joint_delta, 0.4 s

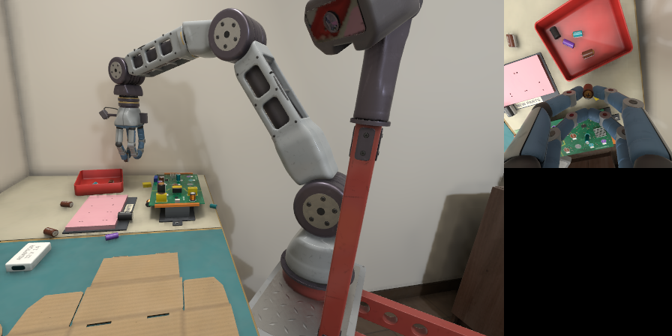R joints -1 31 78 0 72 64, 938 15 913, -2 0 -100, 47 -88 -1, 9, tips 19 -12 147, 18 13 147, -18 5 143, -18 -5 143. Torso joints 226. Base. Camera 224 591 1129, 43 -87 -26, -88 -46 8

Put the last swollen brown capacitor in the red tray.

R483642251500602645491t500519491i500474487m500484492r500516491 B500500500
